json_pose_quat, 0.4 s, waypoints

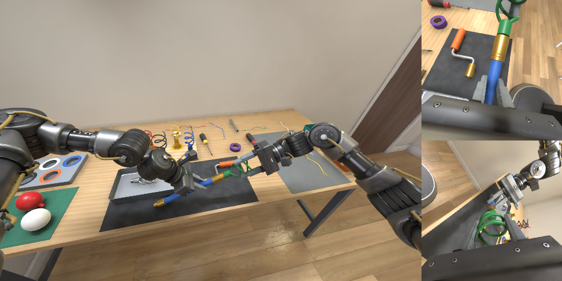R 516 -72 166, -21 88 -43, 17 47 87, 54. L 485 67 99, 27 -59 -76, -95 -29 -11, 21. Base. Camera 137 6 581, 79 6 -61, 8 -100 0
{"right": {"position": [0.516, -0.072, 0.166], "rotation": [0.135, -0.019, -0.846, -0.516], "gripper": 0.054}, "left": {"position": [0.485, 0.067, 0.099], "rotation": [0.161, 0.742, -0.575, 0.306], "gripper": 0.021}, "base": [0.000, 0.000, 0.000]}

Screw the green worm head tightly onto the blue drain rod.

{"right": {"position": [0.517, -0.072, 0.167], "rotation": [0.020, 0.162, -0.831, -0.532], "gripper": 0.070}, "left": {"position": [0.484, 0.067, 0.099], "rotation": [0.164, 0.740, -0.576, 0.306], "gripper": 0.008}}
